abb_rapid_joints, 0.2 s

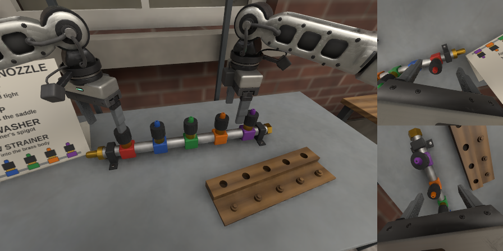R joints 96 35 -85 86 -86 99 141, 496 -163 983, 1 0 -100, -100 -2 -1, 85. L joints 99 41 -88 97 -83 96 -149, 460 176 983, 0 0 -100, 42 91 0, 85. Torso joints 367. Base. Camera 125 -7 1248, 76 -6 -65, -8 -100 0
T_ROB_R: MoveAbsJ [95.6,34.8,-84.7,86.4,-86.1,98.5,141.2], vmax, fine, tool0;
T_ROB_R: g_MoveTo 85.1;
T_ROB_L: MoveAbsJ [98.6,41.3,-88.3,97.1,-82.8,96.3,-148.6], vmax, fine, tool0;
T_ROB_L: g_MoveTo 84.6;
Set_torso [366.5];
Set_base [0.0,0.0,0.0];

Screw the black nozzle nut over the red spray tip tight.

T_ROB_R: MoveAbsJ [96.2,43.5,-83.3,97.0,-84.3,100.1,140.8], vmax, fine, tool0;
T_ROB_L: MoveAbsJ [99.9,49.4,-87.2,106.3,-81.0,97.9,-141.3], vmax, fine, tool0;
Set_base [0.0,0.1,0.0];
